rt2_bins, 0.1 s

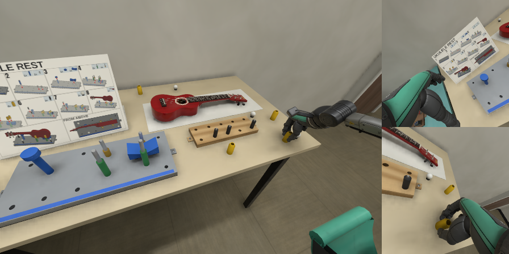R 414 -578 29, -1 0 -100, 87 -50 -1, 20, tips 15 26 125, 24 59 126, 7 64 125, -10 40 66, -21 39 60. L 448 419 325, 0 -1 -100, -100 0 0, 96, tips 15 12 123, 21 -106 124, 4 -106 125, -13 -107 122, -28 -104 102. Base. Head -20 36. Camera 140 -30 472, 68 -28 -68, -34 -94 5

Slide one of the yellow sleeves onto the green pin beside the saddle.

0 128 128 128 128 128 128 247 128 128 128 128 128 128 128 128 128 128 128 127 129 128 127 128 128 128 128 128 128 0 128 128 128 128 128 128 128 128 128 128 128 128 128 128 128 128 128 128 128 128
